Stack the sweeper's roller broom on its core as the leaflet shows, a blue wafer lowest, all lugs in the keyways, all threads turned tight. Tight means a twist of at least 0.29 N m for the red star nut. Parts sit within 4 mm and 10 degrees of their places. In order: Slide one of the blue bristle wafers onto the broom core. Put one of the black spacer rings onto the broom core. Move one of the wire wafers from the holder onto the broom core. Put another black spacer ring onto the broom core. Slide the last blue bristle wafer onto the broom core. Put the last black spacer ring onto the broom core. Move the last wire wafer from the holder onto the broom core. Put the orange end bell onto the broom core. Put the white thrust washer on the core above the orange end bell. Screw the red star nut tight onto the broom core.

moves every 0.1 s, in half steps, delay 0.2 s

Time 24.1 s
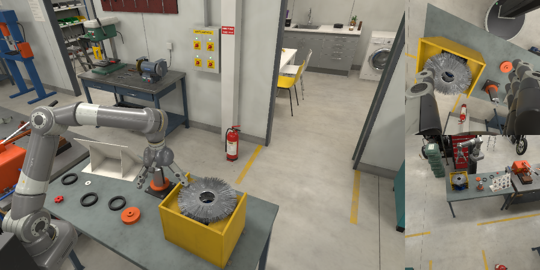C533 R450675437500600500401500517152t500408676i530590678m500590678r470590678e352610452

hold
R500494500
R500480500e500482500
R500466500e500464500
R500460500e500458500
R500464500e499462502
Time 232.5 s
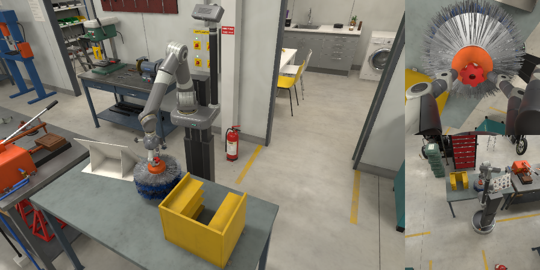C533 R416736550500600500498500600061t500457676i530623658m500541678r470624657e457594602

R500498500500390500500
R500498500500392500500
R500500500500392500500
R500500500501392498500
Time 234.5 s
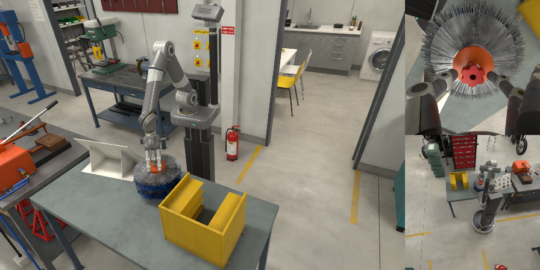C533 R415736550500600500513500401061t500457676i530623658m500541678r470624657e439593611

Rt500512500m500488500
Rt500512500m500488500
Rt500501500m500498500
Rt500506498i500499500m500489497r500497502
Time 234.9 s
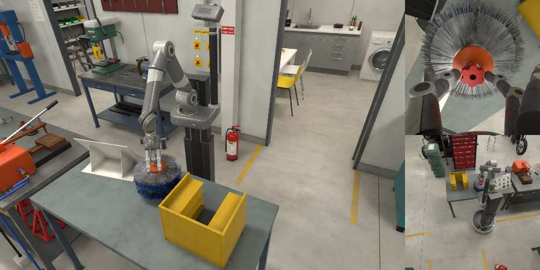C533 R415736550500600500513500401042t500466676i530623658m500532678r470624657e439593611

Rt500515495i500496503m500474491r500494505
Rt500525491i500493506m500462484r500493506
Ri500494505r500492506
R499500502500530500500t500525491i500495504m500462484r500492506
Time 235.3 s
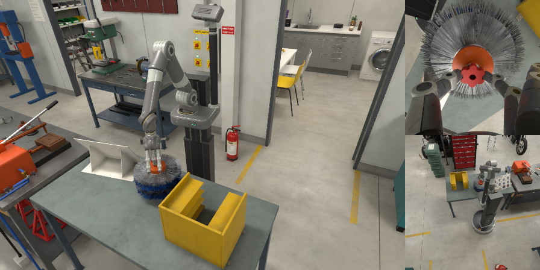C533 R415736550500600500512500401037t500468675i530616664m500529677r470620661e439593611

R499498502500574500500i500495504r500492506
R500498500500600500500i500495503r500492505
R500498500500606500500r500492505
R500498500500606500500i500499500r500492505
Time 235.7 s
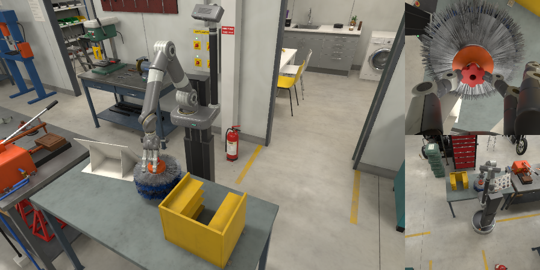C533 R415736550500600500465500406036t500469675i530609670m500529677r470610668e441593610

R500498500500608500500r500492505e514500494
R502498501500608500500
R499498502500606500500
R499498502500594500500
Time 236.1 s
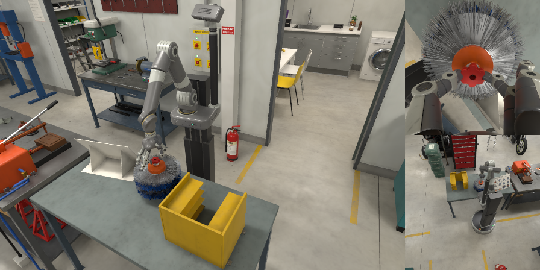C533 R416736550500600500407500464036t500469675i530602674m500529677r470601674e445593608

R502498501500574500500
R499498502500560500500
R499498502500556500500
R502498501500558500500
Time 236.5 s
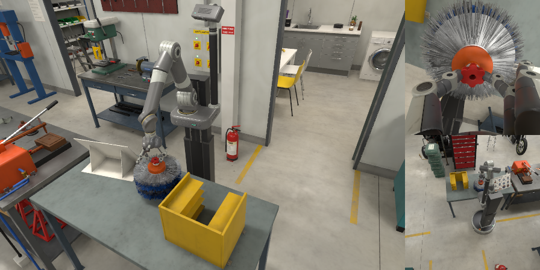C533 R415736550500600500403500524036t500469675i530602674m500529677r470599675e449593606

R502498501500558500500
R500498500500540500500
R502498501500516500500
Rt500522493i500505497m500466486
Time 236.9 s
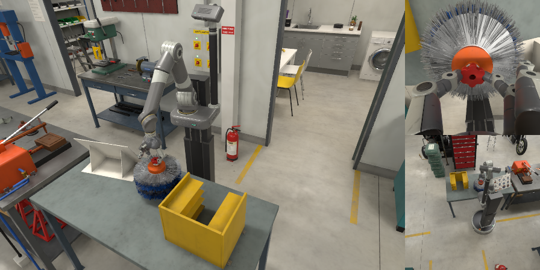C533 R415736550500600500420500560036t500469675i530602674m500529677r470599675e451593605

Rt500518495m500471490r500499500
Rt500520494m500468488
R499498502501504498500t500515496i500502498m500476492r500498501
R499498502501512498500t500517495i500502499m500473490r500497501
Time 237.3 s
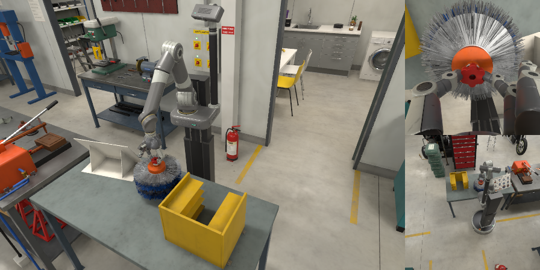C533 R415736550500600500421500561037t500469675i530605672m500529678r470598675e451593605

R501500503500528500500t500520494m500469488
R502500501500546500500t500514496m500477492
R502498501500554500500t500512497m500481494r500497501
R502498501500558500500t500515496m500476492r500498500
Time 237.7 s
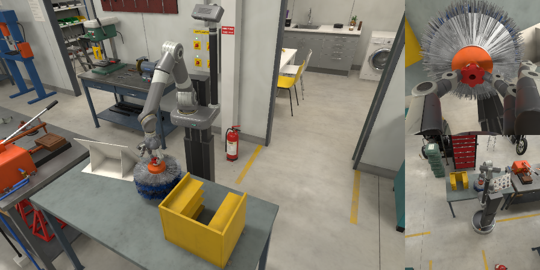C533 R415736550501600500440500580037t500468675i530605672m500529678r470595676e452593604

R502500501500558500500t500518495m500473490r500499500
R502500501500556500500t500520493i500503498m500469488r500501500
R502498501500542500500t500523492m500465486
R502498501500518500500t500525491m500462483r500501500
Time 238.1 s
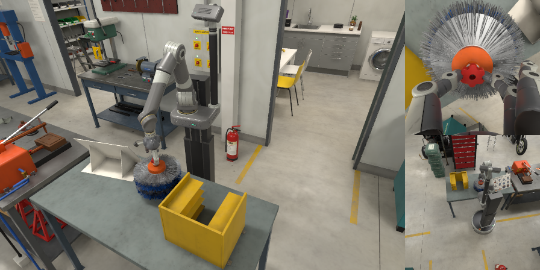C533 R415736550500600500476500597037t500469675i530605672m500529678r470594677e455594603

hold
hold
R502498501500504500500
R502498501500512500500
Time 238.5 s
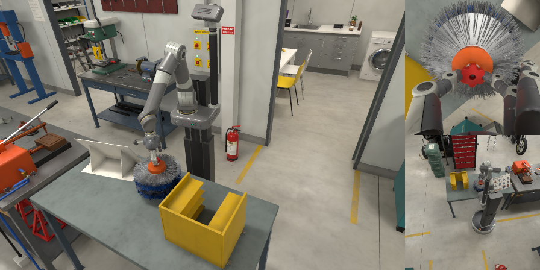C533 R415736550500600500484500599036t500469675i530606672m500529678r470594677e456594603

R500498500500530500500
R500498500500548500500
R502498501502558501500t500523492i500502499m500466486
R500498500500560500500t500518494m500471489r500499500
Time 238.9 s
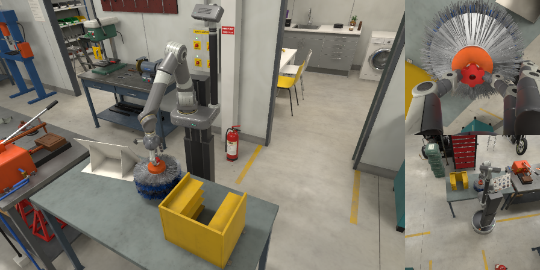C533 R415736550500600499506500600036t500469675i530606672m500529678r470594677e458594602

R499498502500558500500t500516495i500501499m500475491
R499498502500554500500t500518494m500471489e509502495
R500498500500534500500t500521493m500468487r500501500
Rt500524492i500497501m500464485
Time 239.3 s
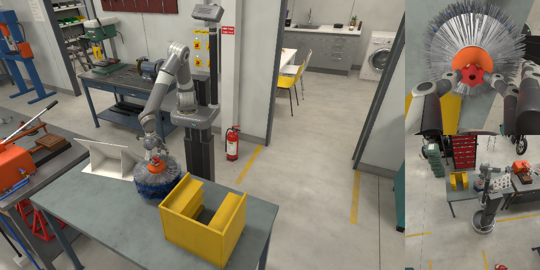C533 R415736550500600500548500588037t500468675i530606671m500529678r470593677e461595600

Rt500525491i500496502m500462484
Ri500496502
Ri500495503
hold
hold
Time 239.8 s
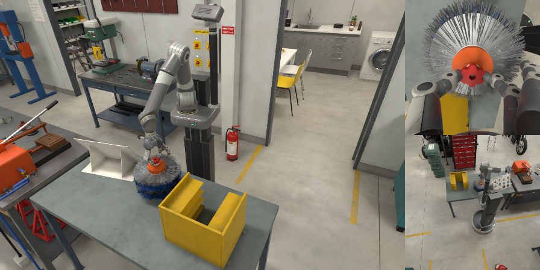C533 R415736550500600500552500585036t500469675i530602673m500529678r470595677e461595600

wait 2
Rt500513496m500480493
Rt500499500m500499500
Rt500498500m500501500
Rt500497500m500502500
Rt500497500m500503500
Rt500492500i500508496m500508500r500509496
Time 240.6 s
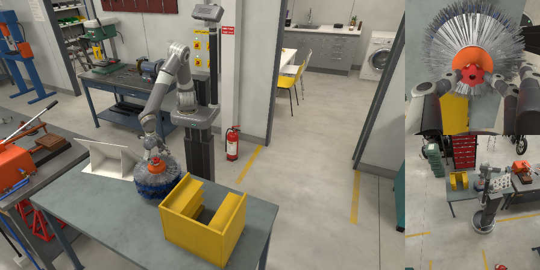C533 R415736550500600500552500585041t500466676i530599675m500531678r470595677e461595600

Rt500490500i500514491m500511500r500517491
Rt500493500i500513491m500508500r500521487
Ri500515488m500503500r500518488
Ri500516487
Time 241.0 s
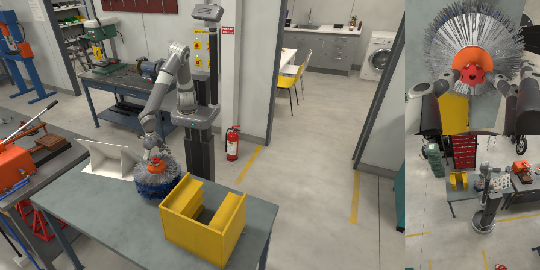C533 R415736550500600500553500585057t500459676i530608670m500539678r470606671e461595600

R501498503500480500500r500509493
R502498501500442500500r500506495
R500500500500418500500
R498500499500410500500i500503497
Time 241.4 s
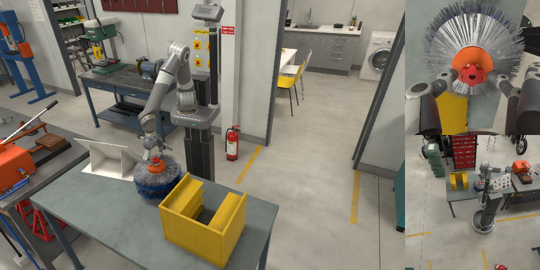C533 R416736550500600500541500591060t500457676i530619662m500541678r470622660e459594601

R500500500500410500500i500503497r500501499
R500500500500412500500
R500500500500434500500i500506494
R500500500500470500500
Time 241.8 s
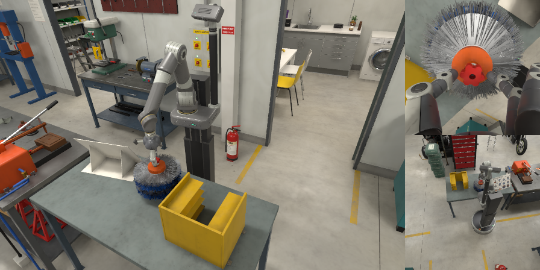C533 R416736550500600500473500596060t500457676i530618663m500541678r470624658e455593603

Rr500502498
hold
hold
hold
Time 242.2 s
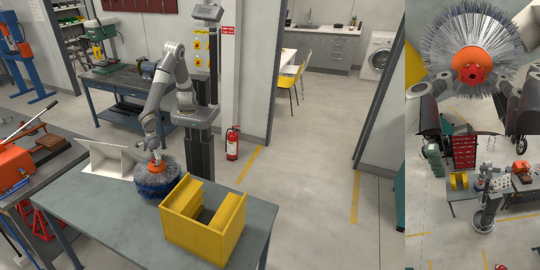C533 R416736550500600500453500588060t500457676i530619662m500541678r470623659e454593604

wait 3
Rt500508500m500492500r500502498
Rt500512500m500488500
Rm500488500
Rt500501500m500498500
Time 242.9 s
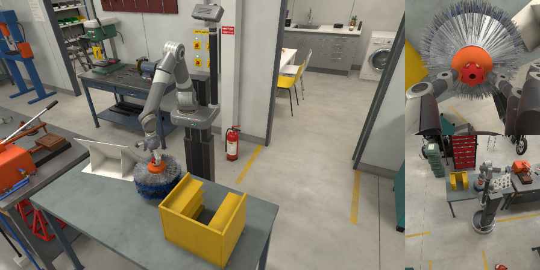C533 R416736550500600500453500588049t500462676i530619662m500535678r470622659e454593604

Rt500506499i500504496m500488497r500501499
R500502500t500516495i500501499m500474491r500498502
Rt500526491i500497502m500462483r500494505
R500500500i500495504m500464484r500492506
R500500500500512500500t500526491i500495504m500462484r500492506
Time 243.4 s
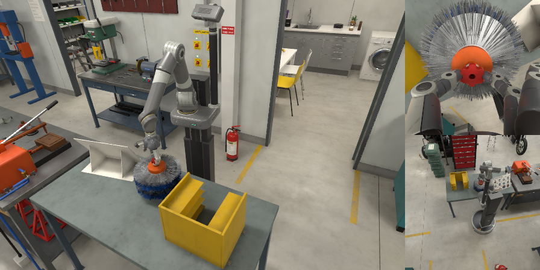C533 R415736550500600500453500588038t500468675i530616665m500529677r470619662e454593604

R500498500500536500500i500497502r500494504
R500498500500552500500i500498501r500498501
R500498500500558500500i500498501
R500498500500546500500i500497502r500502498
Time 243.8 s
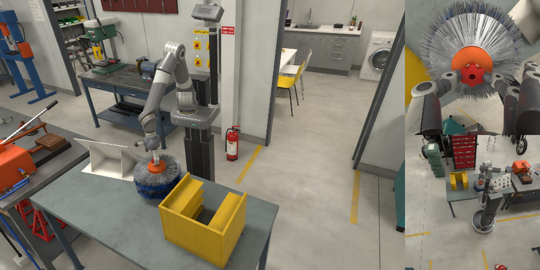C533 R415736550500600500479500598037t500468675i530609670m500529677r470605672e455594603

Ri500495503
R499498502500506500500
hold
Ri500497501
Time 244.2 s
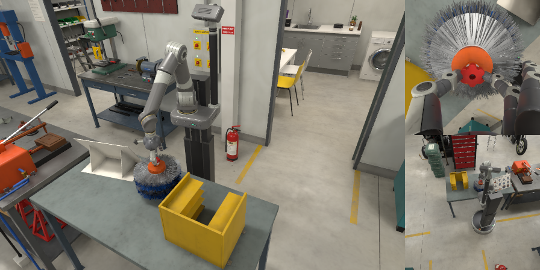C533 R415736550500600500492500600037t500468675i530602673m500529677r470602674e457594602

Rt500513497i500499500m500480494r500503498
Rt500499500i500501499m500499500r500501500
Rt500499500m500501500
R500500500t500498500m500502500
Rt500497500i500501500m500503500
Rt500492500i500507496m500508500r500507496
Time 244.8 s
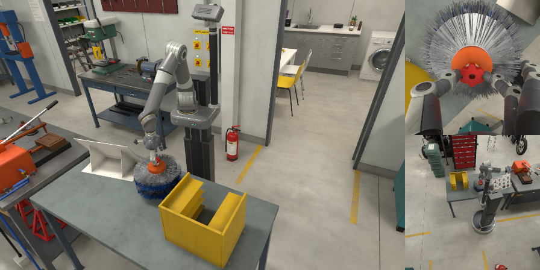C533 R415736550500600500493500600042t500466676i530604672m500531678r470602674e457594602

Rt500482500i500513491m500519500r500513491
Rt500476500i500514490m500524500r500511492
Rt500473500i500513490m500526500r500510493
Rt500477500i500509493m500523500r500511491
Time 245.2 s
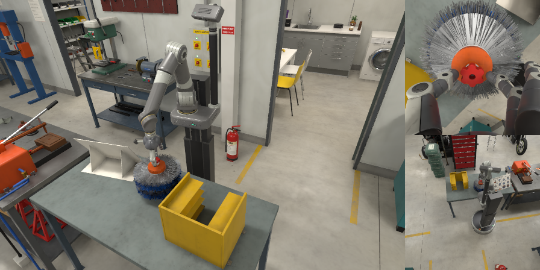C533 R415736550500600500494500600081t500447676i530617663m500552678r470613666e457594602

Rt500484500r500510492
Ri500503497r500507494
hold
Ri500501499r500501499
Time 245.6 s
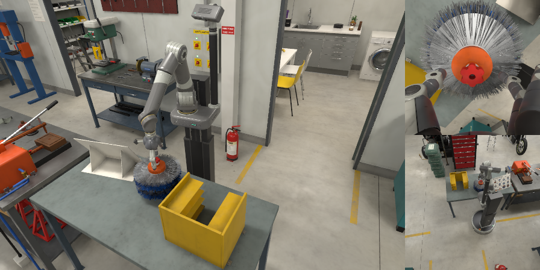C533 R415736550500600500494500600117t500429676i530624658m500570678r470624658e457594602

hold
Rr500502498
R500496500
R500490500
R500476500500498500500
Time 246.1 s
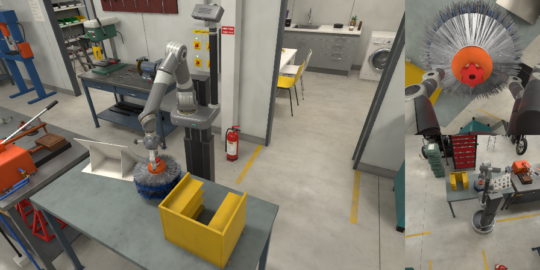C533 R415736550500600500494500600118t500428676i530623659m500570678r470623659e457594602

R499462502500494500500
R500448504500486500500
R501438507500480500500
R505434512500474500500
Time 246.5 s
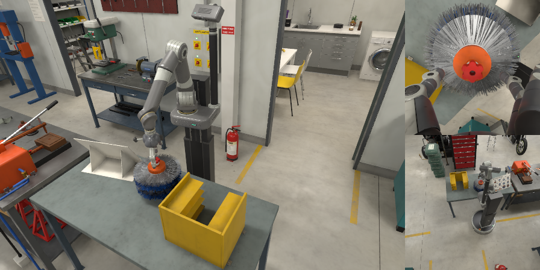C533 R416729550500600500490500600119t500428676i530623659m500570678r470623659e458591609

R507436517501470498500
R509438522501468498500
R510440525500466500500
R511446523502468501500
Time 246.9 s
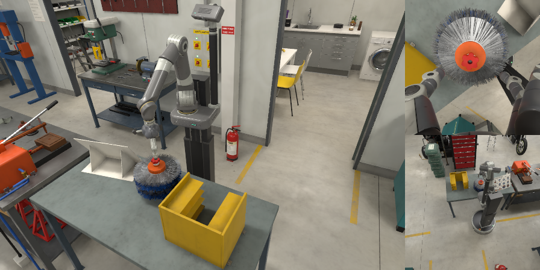C533 R417715553500600499469501595119t500428676i530623659m500570678r470623659e458586623

R508454520503474499500
R506466514503480499500
R505478509503488499500
R502488505501494498500
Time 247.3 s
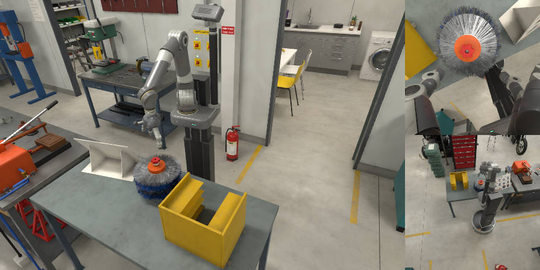C533 R419703558500600499449501586119t500428676i530623659m500570678r470623659e458584635

hold
R500500500
hold
hold
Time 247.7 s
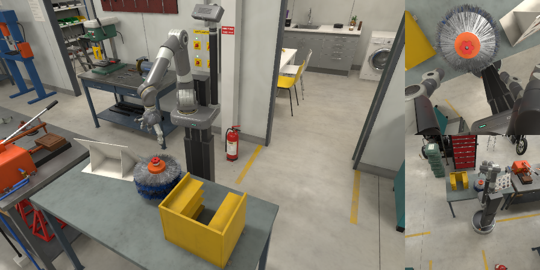C533 R419701559500600500445500583119t500428676i530623659m500570678r470623659e458584636

hold
hold
hold
hold
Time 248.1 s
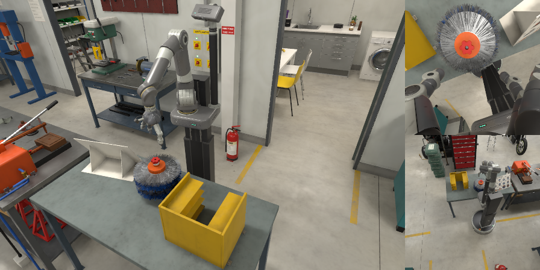C533 R419701559501600500445500583119t500428676i530623659m500570678r470623659e458584636

hold
hold
hold
hold
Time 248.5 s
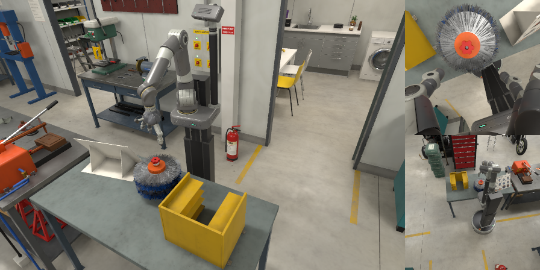C533 R419701559501600500445500583119t500428676i530623659m500570678r470623659e458584636

done
